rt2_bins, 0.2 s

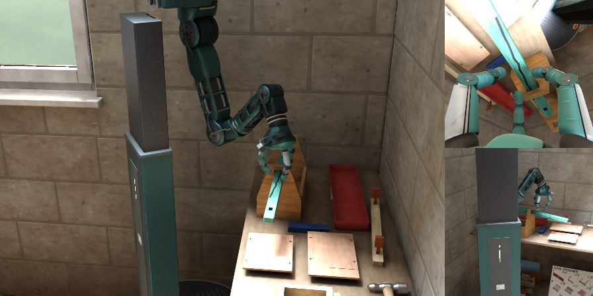R 221 -327 216, 7 8 -99, 8 99 8, 54, tips 0 -35 152, 30 18 152, -30 18 152. Base. Camera -508 -1660 921, 34 86 -38, 93 -38 -1

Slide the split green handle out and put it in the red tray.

0 128 128 124 128 128 128 162 128 128 128 128 128 128 128 128 128 128 128 128
